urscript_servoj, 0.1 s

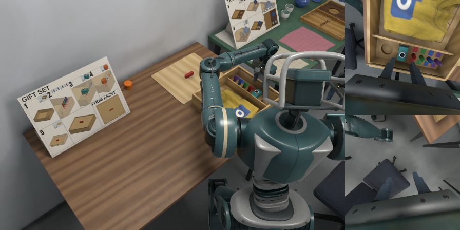R joints 137 79 -118 131 -72 98 -54, 311 -311 177, 1 0 -100, 96 27 0, 55. L joints 94 6 -87 74 93 -94 19, 491 -27 125, 0 -1 -100, 75 66 -1, 40. Torso joints 292. Base. Camera -618 383 1172, 64 1 -76, 2 -100 1
servoj([2.3914, 1.3731, -2.0672, 2.2859, -1.2607, 1.7084, -0.9490]) # right
rq_move(128) # right
servoj([1.6416, 0.1104, -1.5229, 1.2863, 1.6283, -1.6384, 0.3281]) # left
rq_move(162) # left
set_torso([0.292])
set_base([0.000, 0.000, 0.0000])

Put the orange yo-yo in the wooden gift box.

servoj([1.6427, 0.1135, -1.5214, 1.2886, 1.6293, -1.6402, 0.3277]) # left
set_base([0.000, 0.000, -0.0004])
